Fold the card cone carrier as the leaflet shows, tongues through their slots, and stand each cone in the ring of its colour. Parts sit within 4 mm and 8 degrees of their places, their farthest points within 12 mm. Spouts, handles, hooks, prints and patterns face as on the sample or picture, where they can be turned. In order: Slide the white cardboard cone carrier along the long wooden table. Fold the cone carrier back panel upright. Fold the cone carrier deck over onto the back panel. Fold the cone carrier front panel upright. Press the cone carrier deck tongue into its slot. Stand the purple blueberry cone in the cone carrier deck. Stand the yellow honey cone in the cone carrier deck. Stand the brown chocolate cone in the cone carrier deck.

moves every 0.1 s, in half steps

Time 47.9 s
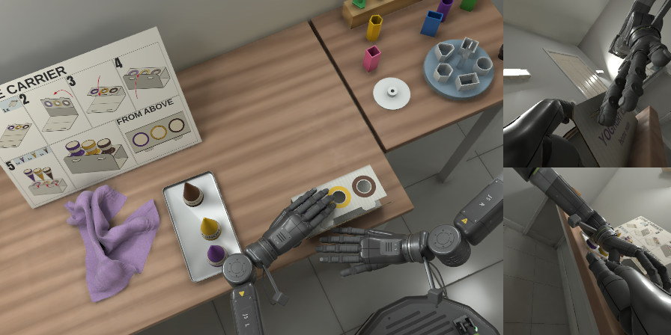C568 R538809315466594504406466509028t556604574i527642599m504653602r483645598l460623585e638749356 L516800338559559555448580470080t514491626i520400624m504390625r486384619l469390598e489781234

R496494517i500503497 L504510501
R496496516i500502498e499486502
R494496518i500502497
hold
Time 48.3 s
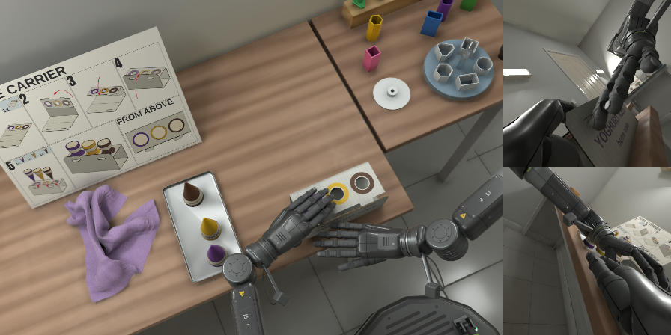C568 R537809317466594504407466509030t556604574i527644596m504653602r483645598l461622586e638747356 L516800339559559555448580470080t515491626i519400624m504390625r486384619l469390598e489781234

R501500504i500501499
R507502488i500499501l497502498
R512506474
R511504477i500499501l497501498
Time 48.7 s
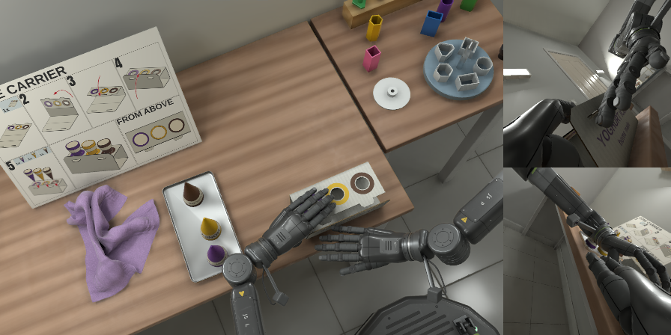C568 R538809314466594504407466509029t556604574i527644597m504653602r483645598l459624584e638748356 L516800339559559555448580470080t515491626i520400624m504390625r486384619l469390598e489781234

Rl498499500
Rl499498502
Rl499502498
hold
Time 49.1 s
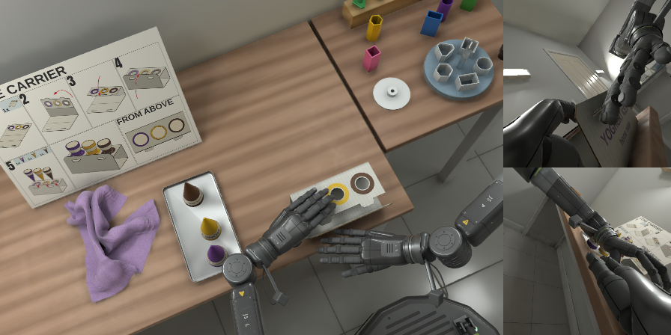C568 R539809314466594504407466509029t556604574i527644596m504653602r483645598l459621588e638749356 L516800339559559555448580470080t514491626i520400624m504390625r486384619l469390598e489781234

Rl499504495
R500500502
R501500504l500502496
Rl501500499
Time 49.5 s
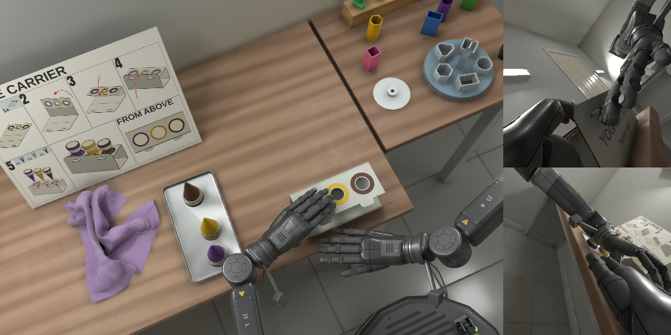C568 R539810314466594504407466509029t556604574i527644596m504653602r483645598l459624585e638749356 L516800339559559555448580470080t514491626i520400624m504390625r486384619l469390598e489781234

R500500502l501499500
Rl500501497
Rl499503495
Rl498503494
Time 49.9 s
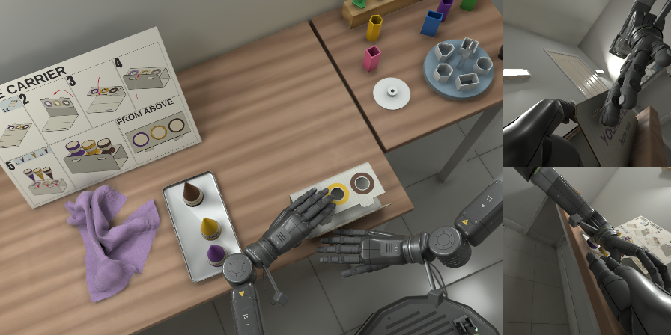C568 R539810314466594504407466509029t556604574i527644596m504653602r483645598l461622587e638749356 L516800339559559555448580470080t514491626i520400624m504390625r486384619l469390598e489781234

Rl498503494 L506512499501502504500
Rl498503494 L507512496506508507500
Rl498503493 L507512496508510508500
Rl498503492
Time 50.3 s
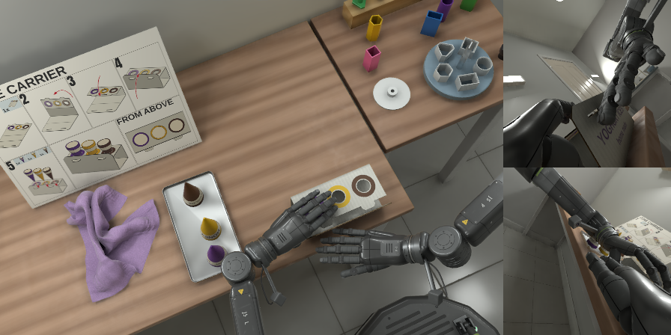C568 R539810314466594504407466509029t556604574i527644596m504653602r483645598l460624583e638749356 L516800338560559555444579476080t514490626i520401624m504390625r486384619l469390598e489781235

Rl499502495
Rl499502494
hold
Rl499501498
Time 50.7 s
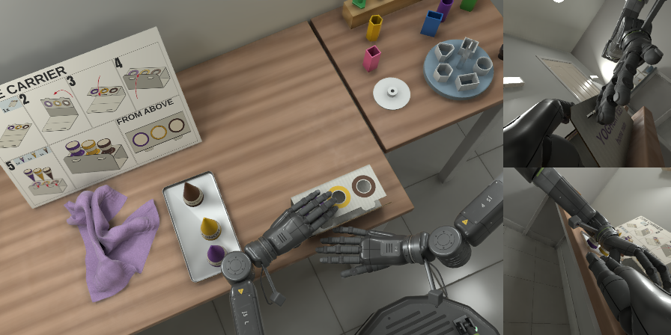C568 R539810314466594504407466509029t556604574i527644596m504653602r483645598l460625578e638749356 L517800338560559555444579476079t514490626i520401624m504390625r486384619l469390598e489781235

Rl499501500 L504510501500498498500
Rl499500502
Rl499500502
Rl500499502
Rl500499503
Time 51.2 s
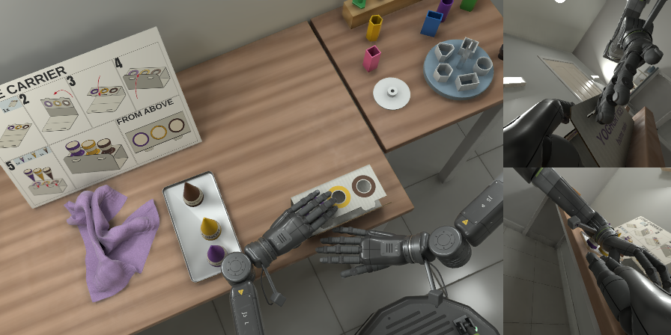C568 R539810314466594504407465509029t556604574i527644596m504653602r483645598l459626579e638749356 L516800338560558555445580476080t514491626i520401624m504390625r486384619l469390598e489781235

hold
Rl500498503
R501500506l500499502
R499498515500498498500l500498502
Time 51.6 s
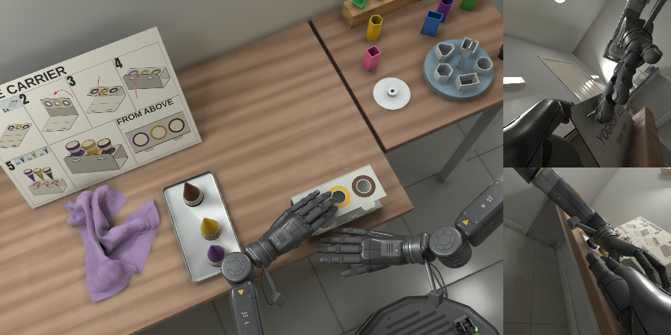C568 R539810314465594504407465509029t556604574i527644596m504653602r483645598l460626581e639749356 L517800338560558555445580476080t514491626i520401624m504390625r486384619l469390598e489781235

R498496519l499498503
R497496519498498500500l499497504
R496498517
R494498518l499495506
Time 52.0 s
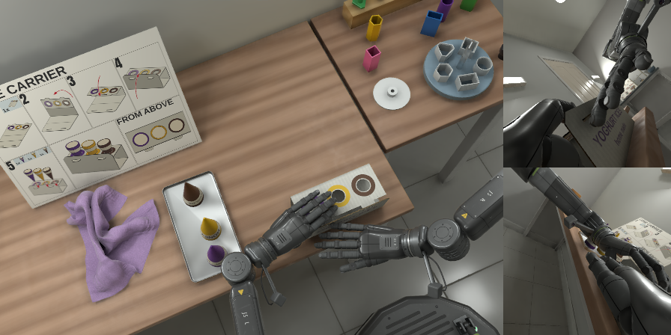C568 R538809317465594504407465507029t556604574i527644596m504653602r483645598l461625583e640748357 L516800338560558555445580476080t514491626i519401624m504390625r486384619l469390598e489781235

R495498514l498496505
R498500509l497496504
R503504497l496497503
R509508479l496496503e493504498
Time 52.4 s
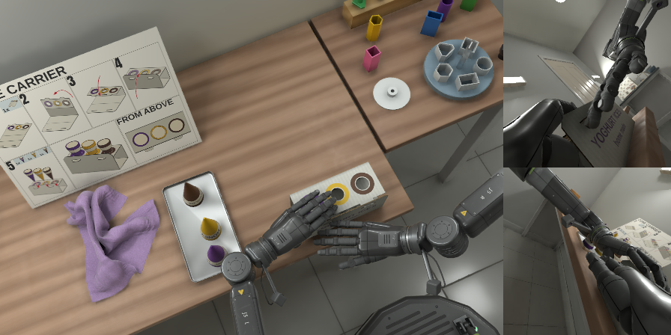C568 R537808318465593504407464507029t556604574i527644596m504653602r483645598l461624584e640747357 L516800338560558555445580476080t514491626i519400624m504390625r486384619l469390598e489781235

R512510474l496497503e491506498
R510508483e496506499
Rl498495505e498504499
Rl498496505
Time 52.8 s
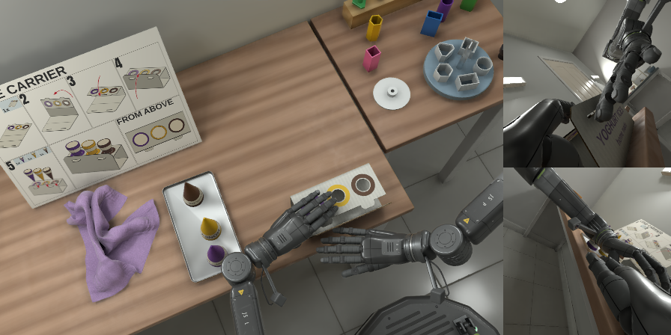C568 R539809314465593504407464507029t556604574i527644596m504653602r483645598l459624583e639748356 L517800338560558555445580476080t513491626i520401624m504390625r486384619l469390598e489781235

hold
R501504504l499495505
R500502508
R499500513
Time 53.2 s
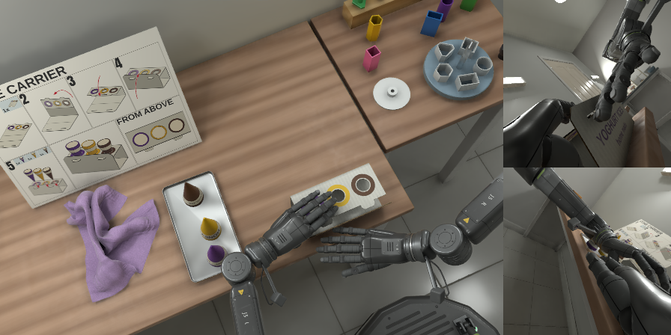C568 R539809315465593504407464507029t556604574i527644596m504653602r483645598l460624584e639748356 L517800338560558555445580476080t513491626i520401624m504390625r486384619l469390598e489781235

R498502515l499494505
R498502515
R499502511
Rl498494506
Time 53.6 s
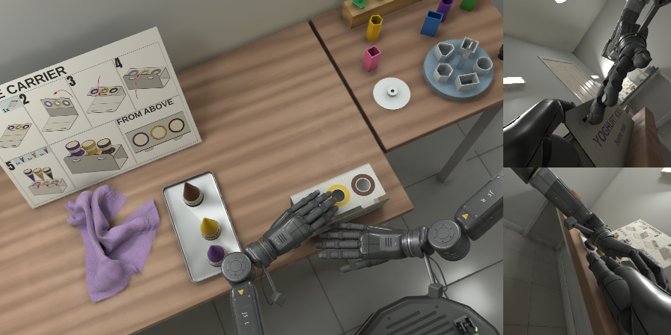C568 R538808317464593504407464507029t556604574i527644596m504653602r483645598l460623584e639747357 L517800338560558555445580476080t513491626i520401624m504390625r486384619l469390598e489781235

hold
hold
R506504492l498494506
R513504485497504497500
R518508481l499494506
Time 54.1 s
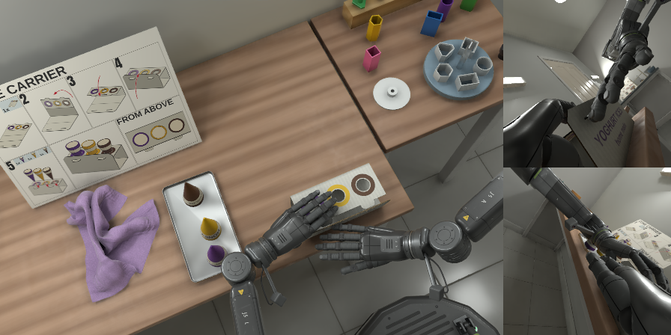C568 R539808315465593505407464507029t556604574i527644596m504653602r483645598l460622586e639748357 L517800338560558555445580476080t513491626i520401624m504390625r486384619l469390598e489781235

R523512484
R529512493
R532512503
R526512504l499500501
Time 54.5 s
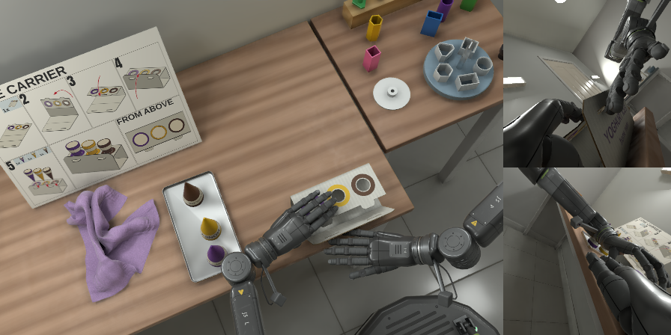C568 R544810313466594505407465508029t556604574i527644596m504653602r483645598l459617591e643750357 L517800338560558555445580476080t513491626i520401624m504390625r486384619l469390598e489781235

R517512502
R502516501
R488516501l500501499
R475508500l501501498
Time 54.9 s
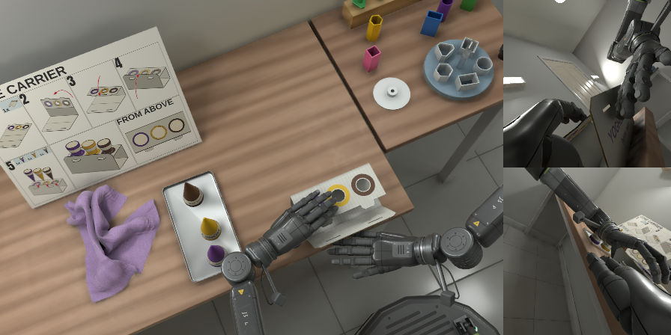C568 R545813313466594504406466509029t556604574i527644596m504653602r483645598l459619590e644753356 L517800338560558555445580476080t513491626i520401624m504390625r486384619l469390598e489781235

R471498499l501502498e470492497
R474490504
R480488511l500503497
R490490511l499504495
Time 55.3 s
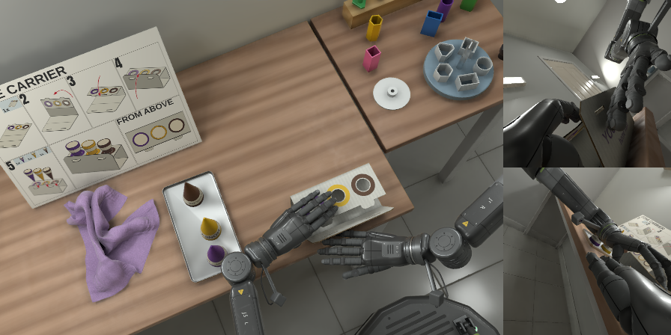C568 R539813314466594504406466509029t556604574i527644596m504653602r483645598l461620589e639751356 L517800338560558555445580476080t513491626i520401624m504390625r486384619l469390598e489781235

R497494505l499504494
hold
Rl499502497
Rl499501499
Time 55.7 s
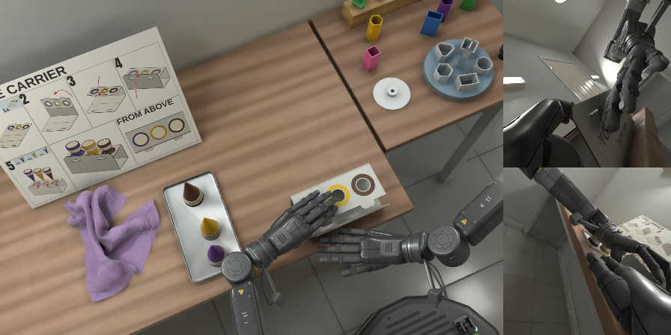C568 R539812314466594504406466509029t556604574i527644596m504653602r483645598l461623584e639750356 L517800338560558555445580476080t513491626i520401624m504390625r486384619l469390598e489781235

hold
R499498506
R499496511l498500499
R497496513
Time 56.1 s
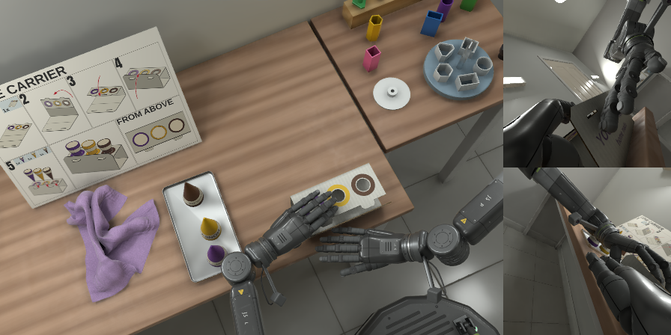C568 R538812315466594504406466509029t556604574i527644596m504653602r483645598l461623584e639750356 L517800338560558555445580476080t513491626i520401624m504390625r486384619l469390598e489781235

R497496513l498500500
R497496513l498502498
R499496513498500500500
R499498511l498500500 L502510500500500500500
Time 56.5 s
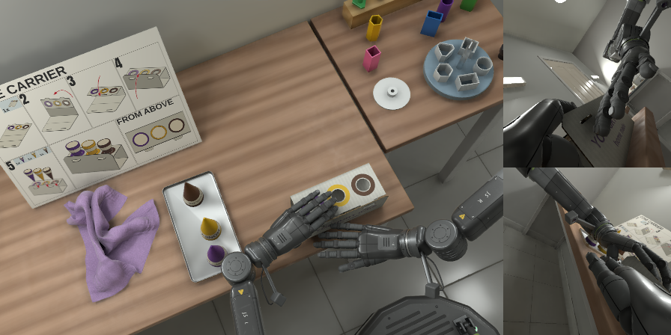C568 R538811317466594503406466508029t556604574i527644596m504653602r483645598l460624584e639749356 L517800338560558555445580476080t513491626i520401624m504390625r486384619l469390598e489781235

R497498511 L504510499502502500500
hold
hold
L504512499
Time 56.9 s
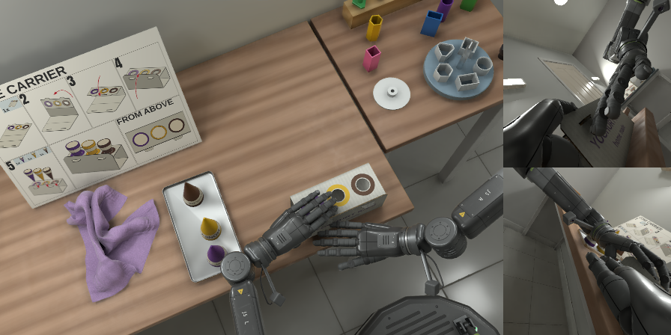C568 R537811318465594504407465508029t556604574i527644596m504653602r483645598l462623585e639749356 L517800338560557556445580478081t513491626i519401624m504390625r486384619l469390598e490781235

Rl496500499
R499500506
Rl495500499
Rl495500500
R502502500
R507504486l495500499
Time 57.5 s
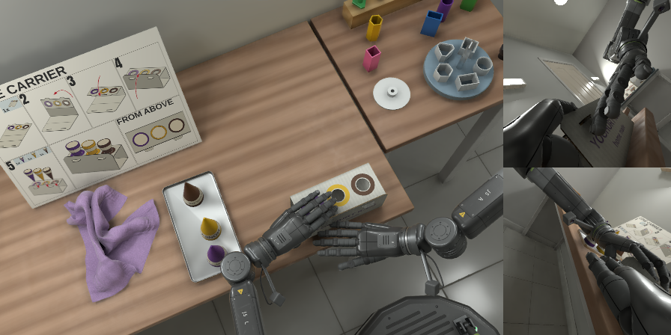C568 R537811318465594504407465508029t556604574i527644596m504653602r483645598l461623586e639749356 L517800338561557555445580477080t513491626i519401624m504390625r486384619l469390598e490781235

R511506477l495501498
Rl497500499
R505502495
Rl499500500
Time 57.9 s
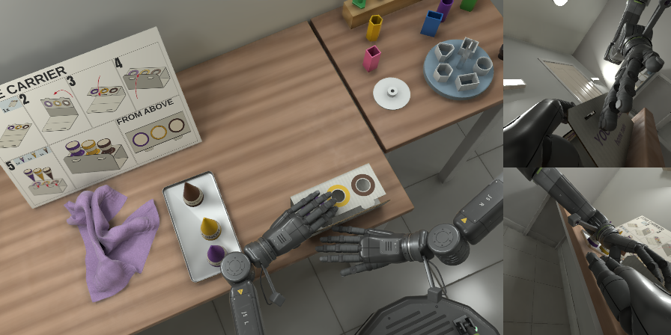C568 R539812315466594503407465508029t556604574i527644596m504653602r483645598l457623584e639751356 L517800338561557556445580478080t513491626i520401624m504390625r486384619l469390598e490781235

hold
Rl500500501
R499498504
R499496511l501499501
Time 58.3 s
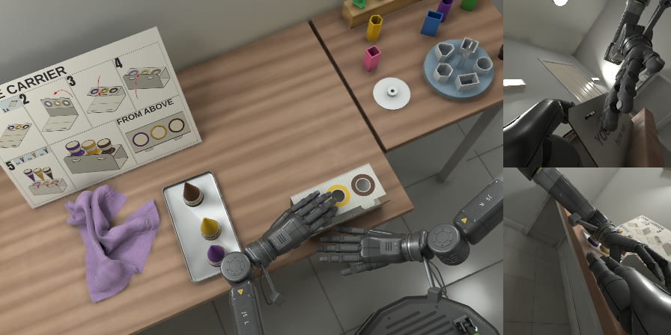C568 R539812315466594503406466508029t556604574i527644596m504653602r483645598l458623585e639751356 L517800338561557556445580478080t513491626i520401624m504390625r486384619l469390598e490781235

R498494515500498500500l501500500e497482503
R496496517 L504510501500500500500
R497498511l500502497 L502504501500500498500
R499498504l500502496 L502496500499500496500
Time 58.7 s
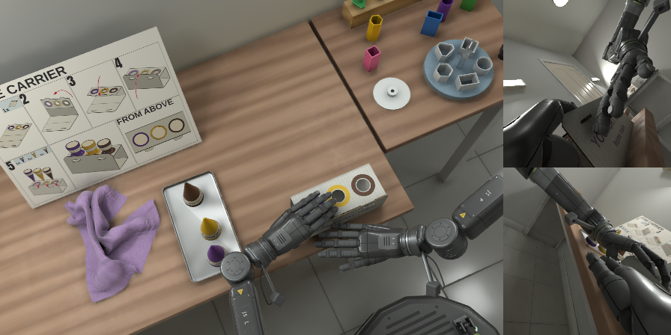C568 R538811318466594503406466507029t556604574i527644596m504653602r483645598l460621588e639748356 L517800338561557556445581478081t513491626i520401624m504390625r486384619l469390598e490781236

L500494502494494493500
Rl499502495 L498496507487488489500
Rl499502496 L498500507483484490500
Rl498502496 L498502507484484492500
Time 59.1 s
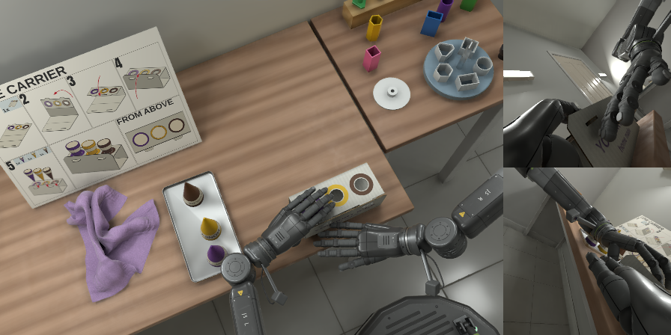C568 R538811318466594503406466508029t556604574i527644596m504653602r483645598l461622585e639748356 L516798339561557555452582469085t513497626i520402625m504390625r486384619l469390598e489781234

Rl499500499 L501510506487488497500
L505518503490494502500
Rl499499500 L506520501495498505500
Rl499500499
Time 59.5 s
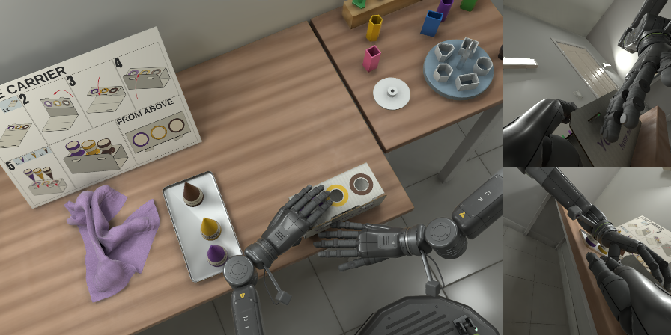C568 R538811318466594503406466508029t556604574i527644596m504653602r483645598l461622584e639748356 L515799339558560555454580461082t513493626i520402625m504390625r486384619l469390598e488780232

Rl499501499
Rl499501500
hold
R501498504l499500501 L509514502498500500500
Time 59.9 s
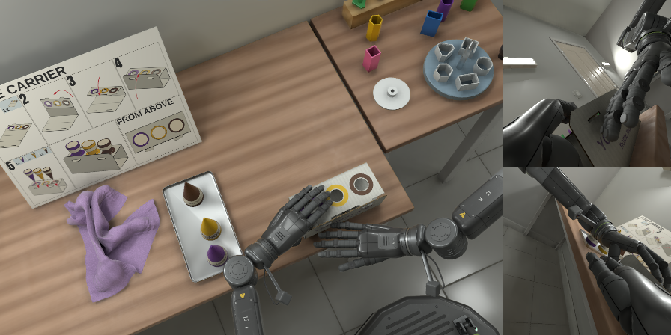C568 R538811318466594503406466507029t556604574i527644596m504653602r483645598l460623585e639748356 L515799339558561555453579461081t513492626i520402624m504390625r486384619l469390598e488779232

R499498506 L509514502499502504500
R498498509 L511514503497502505500
R496500509l498500500
R496500509
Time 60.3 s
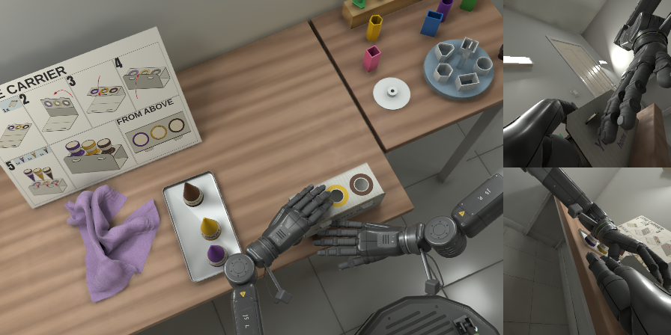C568 R537811319466594503406466507029t556604574i527644596m504653602r483645598l460623585e639748357 L515800340557563553451578461081t513492626i520402624m504390625r486384619l469390598e488778233

R496498507l498501499
R496498509
L509514502500500500500
R500500502
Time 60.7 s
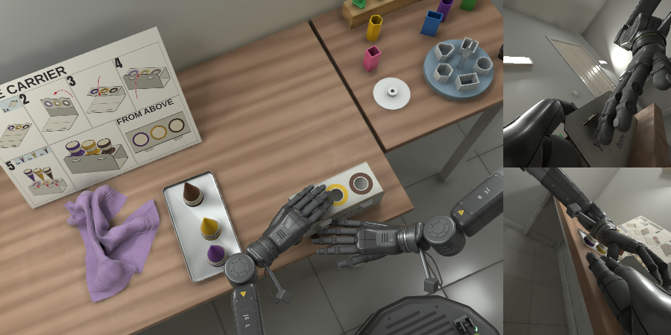C568 R537811320465594504407465507029t556604574i527644596m504653602r483645598l462622586e639748357 L515800340557563554451578461081t513492626i519402624m504390625r486384619l469390598e488779233

R505502488
R511504479498498499500l496502497
R510502481l499500499
Rl501500500
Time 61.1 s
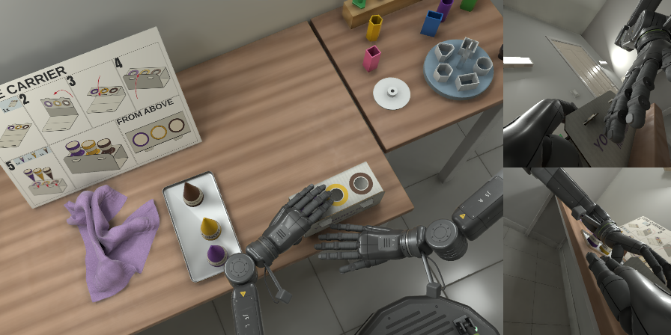C568 R538812317466594503406466507029t556604574i527644596m504653602r483645598l458624584e640749356 L515800340557563554451578461081t513492626i519402624m504390625r486384619l469390598e488779233

R502498500500500500500l502499501
hold
hold
R512490499 L508504500
R528478495 L508492500
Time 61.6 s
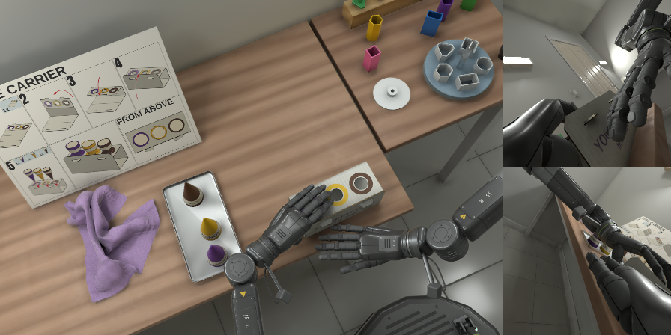C568 R539811316466594503406466507029t556604574i527644596m504653602r483645598l460623585e640749356 L515800340556563554451578461082t513493626i520402624m504390625r486384619l469390598e488779233

R541466498498502500500 L501480498
R547460507496506499500e538466513 L492472494
R549454517494508499500e547458513 L471472484
R552452526493512498500e554454511 L448476474
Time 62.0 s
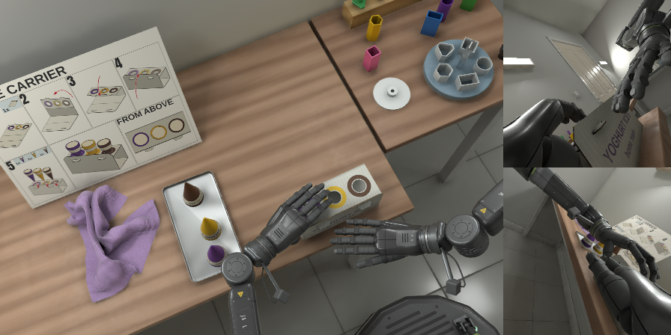C568 R548803318466594501407466511029t556604574i527644596m504653602r483645598l460623585e648743359 L513795339557563553451578461094t514505624i520402625m504390625r486384619l469390598e486776231

R553450532491514498500e562454507 L434468465500494500500
R554450534491514498500 L435452462498486500500
R554452534491512498500 L441434461498476499500
R554452534491512498500 L447418460498470499500
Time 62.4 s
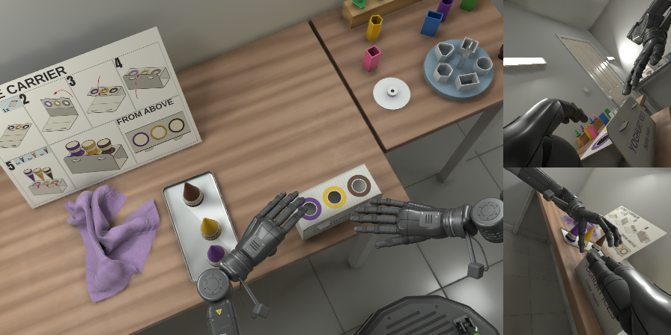C568 R558793325467594499408468522029t556604574i527644596m504653602r483645598l460623585e662734360 L499786331552563558455577456095t514506624i520402625m504390625r486384619l469390598e482768222

R552450535489514499500 L449412459498468499500
R552450535489514499500e565448488 L451410459498468499500
R546460528491510498500e554450487 L459424467498474499500
R536468522496508499500 L471442474498480499500
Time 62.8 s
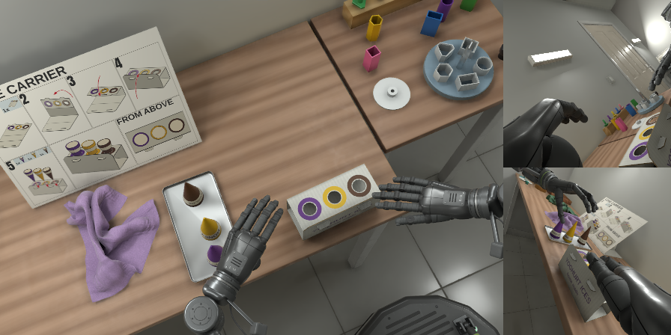C568 R568784331468595495410471533029t556604574i527644596m504653602r483645598l460623585e675724358 L488769323538564567467577445095t514506624i520402625m504390625r486384619l469390598e479749207

R527476518496506499500 L477454483500484498500e504462468
R525476518496506499500 L480458484500486498500e513498468
R520482514496506499500 L482468486500488500500
hold
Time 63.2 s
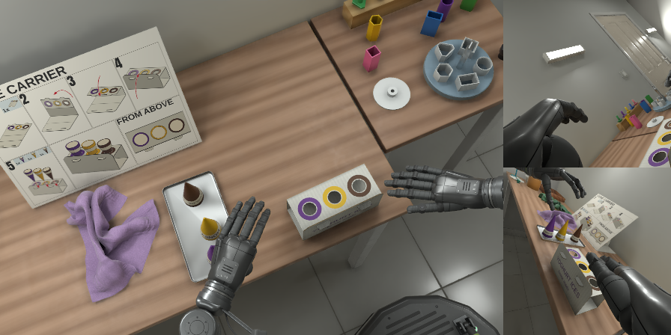C568 R573779335468595494411472537029t556604574i527644596m504653602r483645598l460623585e682719355 L483761320532564570473577442095t514506624i520402625m504390625r486384619l469390598e481745201

L500492498
hold
hold
R502498501
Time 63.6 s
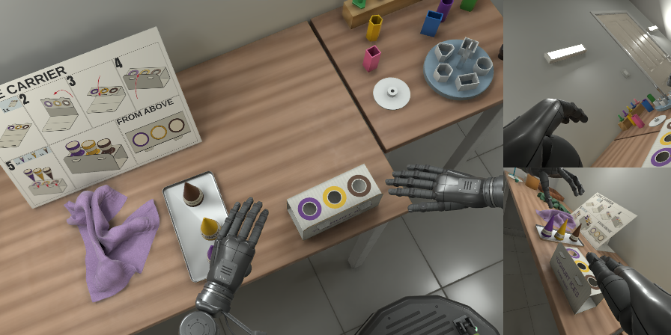C568 R574779335468595494412473538029t556604574i527644596m504653602r483645598l460623585e682719355 L483760320531564570474577442095t514506624i520402625m504390625r486384619l469390598e481745200

L502498500
hold
L502498501
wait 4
Lt500502500i501497501r500512503l501502502
Lt501504499i502494500m501502500r501540500l503525509
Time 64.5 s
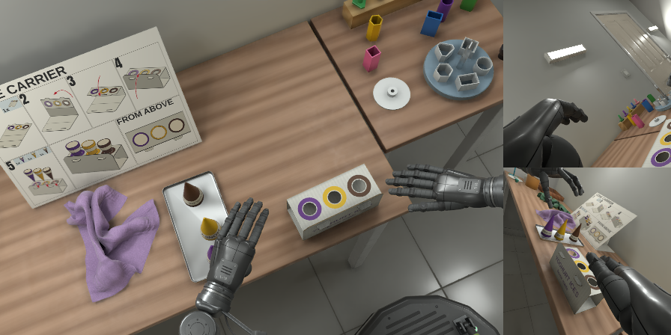C568 R574779335468595494412473538029t556604574i527644596m504653602r483645598l460623585e682719355 L483760320531564570474577442096t514507624i521400625m504391625r486391621l469392600e481745200

Lt501505499i503495500m502503500r503571472l508557500
Lt501504499i503496499r503562452l509567471
Lr503533449l506546455
hold
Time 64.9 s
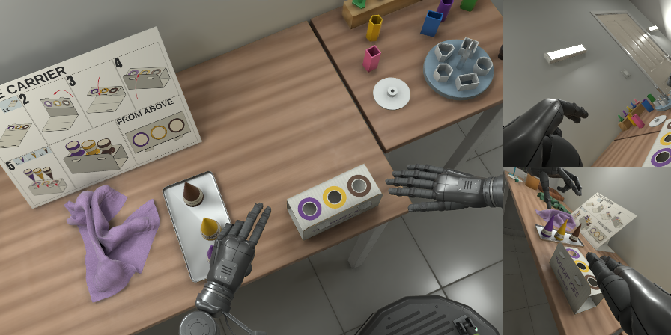C568 R574779335468595494412473538029t556604574i527644596m504653602r483645598l460623585e682719355 L483760320531564570474577442096t515512623i524395624m506393625r490460572l478462571e481745200

Li500499500l501501485
hold
Rt503498501i500498503 Lr500500499l501500498
Rt518481512i499490511m501494506r500491508l500499502
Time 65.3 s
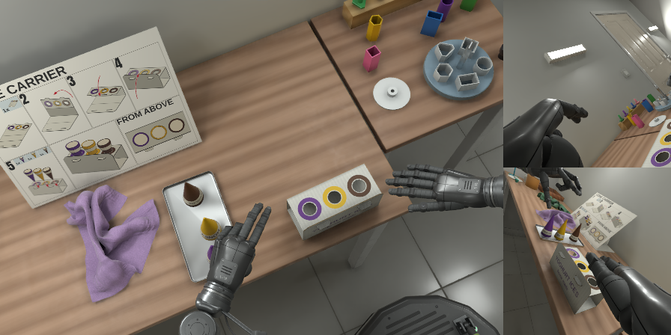C568 R574779335468595494412473538030t557603575i527643598m504653602r483644598l460623585e682719355 L483760320531564570474577442096t515512623i524394624m506393625r490459567l479462562e481745200

Rt521452530i498480519m501479516r502452523l502482514
Rt500424545i498472522m502468520r505409505l511439515 Ll500500499
Rt458409540i498473517m502462516r507409466l518420485
Rt445427522i499481509m501473508r506443447l514438463 Ll500499499
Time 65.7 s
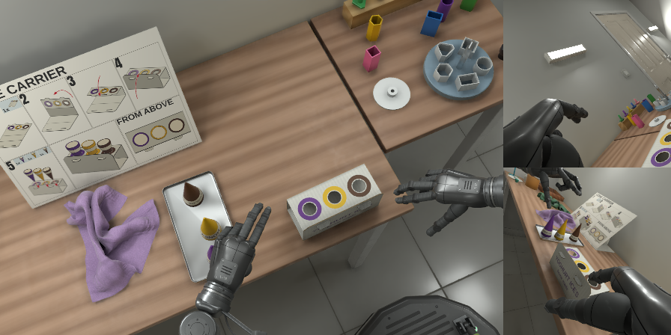C568 R574779335468595494412473538079t552519624i524611622m506616624r489546593l470549591e682719355 L483760320531564570474577442096t515512623i524394624m506393625r490460566l479462561e481745200

Rt456460507m500485503l511474460
Rt479479497l506497481 Ll500499499
Rr500500496l502500494
R498496509493502504500t494503500i500496500m500494500l501500497 L508500506503496495500t500495501i500505501m500506500l500500499
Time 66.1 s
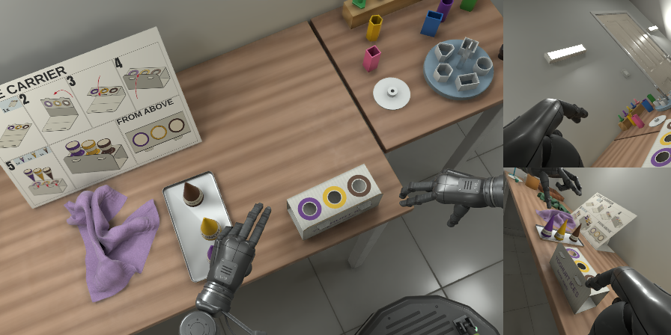C568 R573779335468595494412473538096t519489623i524602626m506607625r490540567l479539561e682719355 L483760320531564570474577442096t515512623i524394624m506393625r490460566l479461560e481745200

R490488527482504509500t495508501i500492500m500488500 L517500518511486485500t500489501i500511501m500512500
R483484539471508515500l500500499 L524498529515480478500t500489501i500512501m500512500
R480480544467510518500t499505500m500495500 L525498535517478477500t500488500i500512500m500512500
R480480544467510518500m500497500 L526498537517476477500t500488500i500511500m500512500
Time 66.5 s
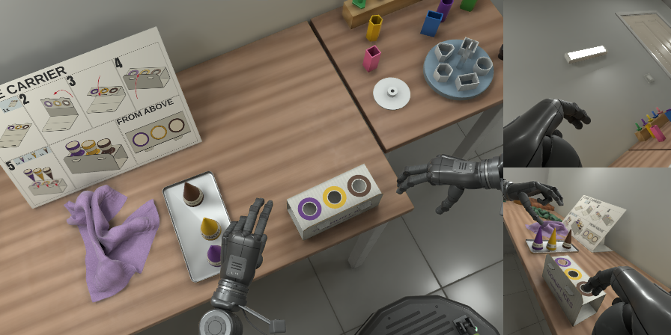C568 R569776342458588477417473549081t515498625i523594626m506596625r490541566l479539560e685721354 L487760327530551581494585448074t515498624i524409626m506408625r490460566l479461560e483754200

R478480543469508518500t500503500i500501500m500498500 L522496540515474476500t500488500i500511500m500512500
R475482541469508518500t500501500m500499500 L517494545511474477500t500497500i500500499m500501500
R473480542470510520500 L515492552509474477500t500493500i500502500m500502500r500500499l500500499
R471480542470510522500 L508490558503472479500t500499500i500502500m500502500r500501500l501500500
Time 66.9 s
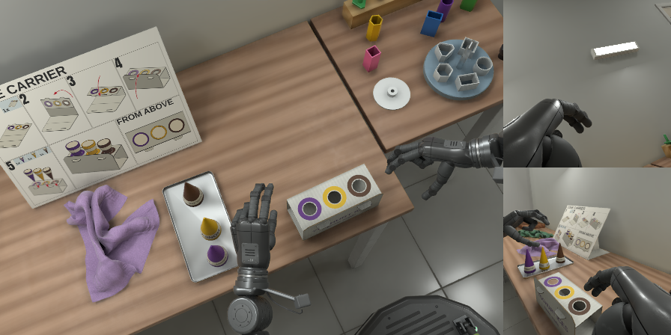C568 R563771350445574462424474560079t515500625i524594626m506594625r490541566l479539560e684722355 L490759337521540589518588456060t515489624i524415625m506414625r490460566l478461559e488771206

R469480541470510522500 L498486560495472479500t500496500i500506500m500505500
R469480541470512520500 L488484559486476479500t500498500i500505500m500505500
R466480539470512520500 L478484553480480478500t500497500i500501500m500501500r500499500
R464480538470514520500 L467486541476482479500t500491499i500503500m500503499r500499498l500499498
